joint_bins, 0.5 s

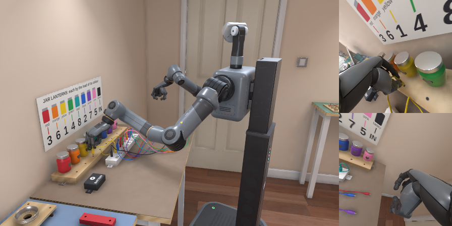R joints 46 26 -44 120 22 -109 66, 535 -23 208, 0 0 -100, 100 -6 0, 8, tips 17 29 107, 25 63 109, 6 44 75, -13 40 66. L joints 17 44 -10 91 4 -93 83, 581 511 82, 8 8 -99, -27 -96 -10, 0, tips 24 -41 122, 25 -59 123, 6 -35 75, -12 -33 68. Torso joints 633. Base. Camera -283 1255 617, 48 -82 -31, -86 -50 1

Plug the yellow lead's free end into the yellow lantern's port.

128 128 128 128 128 128 128 21 128 128 128 128 128 128 128 128 128 128 128 128 127 128 128 127 128 130 128 0 128 128 128 128 128 128 128 128 128 128 128 128 128 128 128 128
